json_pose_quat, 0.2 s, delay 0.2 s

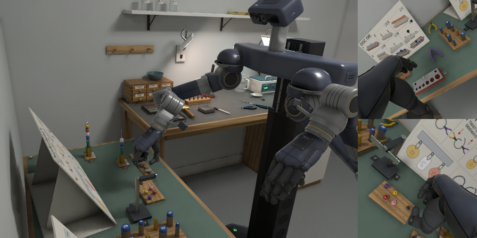R 548 -19 87, -1 -1 -100, 99 15 -1, 10, tips 18 29 106, 18 65 108, 6 43 74, -10 40 66, -22 39 60. L 383 421 232, 0 0 -100, -100 0 0, 96, tips 15 12 123, 21 -106 124, 4 -106 125, -13 -107 122, -28 -104 102. Base. Camera 897 806 617, -46 -81 -36, -88 48 5
{"right": {"position": [0.548, -0.019, 0.087], "rotation": [0.002, -0.652, -0.758, 0.005], "gripper": 0.010, "thumb": [0.018, 0.029, 0.106], "index": [0.018, 0.065, 0.108], "middle": [0.006, 0.043, 0.074], "ring": [-0.010, 0.040, 0.066], "little": [-0.022, 0.039, 0.060]}, "left": {"position": [0.383, 0.421, 0.232], "rotation": [0.002, 0.707, -0.707, 0.000], "gripper": 0.096, "thumb": [0.015, 0.012, 0.123], "index": [0.021, -0.106, 0.124], "middle": [0.004, -0.106, 0.125], "ring": [-0.013, -0.107, 0.122], "little": [-0.028, -0.104, 0.102]}, "base": [0.000, 0.000, 0.000]}

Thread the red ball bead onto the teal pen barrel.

{"right": {"position": [0.542, 0.022, 0.057], "rotation": [0.002, -0.677, -0.736, 0.003], "index": [0.017, 0.064, 0.108], "middle": [0.006, 0.044, 0.073], "ring": [-0.010, 0.041, 0.065], "little": [-0.021, 0.039, 0.060]}, "left": {"rotation": [0.001, 0.707, -0.707, 0.000]}}
